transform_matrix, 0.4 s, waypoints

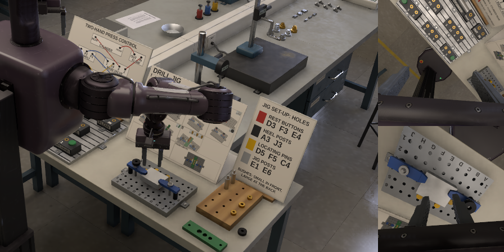R 370 -201 115, 0 0 -100, -50 87 0, 39. L 367 251 453, 0 0 -100, 64 -77 0, 110. Base. Camera -858 -992 1274, 73 39 -57, 52 -85 8
right matrix: -0.866 -0.500 0.001 0.370 -0.500 0.866 -0.005 -0.201 0.001 -0.005 -1.000 0.115; gripper: 0.039
left matrix: 0.768 0.641 0.001 0.367 0.641 -0.768 -0.002 0.251 -0.001 0.002 -1.000 0.453; gripper: 0.110
base: 0.000 0.000 0.000

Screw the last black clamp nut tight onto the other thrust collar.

right matrix: -0.419 -0.908 0.000 0.368 -0.908 0.419 -0.001 -0.281 0.001 -0.001 -1.000 0.103; gripper: 0.044
left matrix: 0.768 0.641 0.001 0.367 0.641 -0.768 -0.001 0.249 0.000 0.001 -1.000 0.454
